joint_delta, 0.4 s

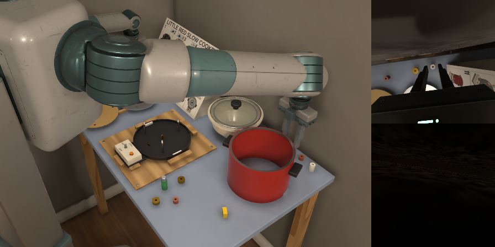R joints 74 35 -114 54 -81 55 -141, 701 -397 55, 0 0 -100, -33 -94 0, 44. L joints 55 27 -54 43 48 -77 82, 747 414 63, 4 13 -99, 95 -33 0, 33. Torso joints 883. Base. Camera -306 -674 961, 62 46 -64, 58 -81 -2

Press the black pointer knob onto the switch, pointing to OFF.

R481488506469506493482500 L500500500499500500500500 B500500500
